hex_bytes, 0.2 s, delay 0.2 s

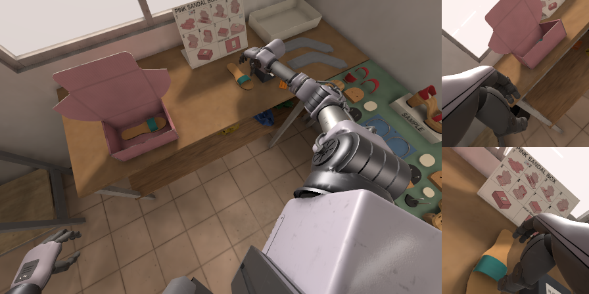R 142 662 729, -8 99 12, -53 -14 84, 78, tips 15 0 124, 25 93 126, 5 93 125, -15 94 122, -37 90 109. L -456 576 -108, -10 99 11, 26 14 -95, 36, tips 15 -21 124, 23 -73 125, 5 -73 125, -13 -73 122, -34 -73 110. Base. Camera 1591, 0 93 36, 100 0 0

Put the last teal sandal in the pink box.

81D7E39588008008003F68018318007FF7CB8008007C88018027CF8008147A881D8008008008008008009FC800800800800800800800800800800800800800800800800800800
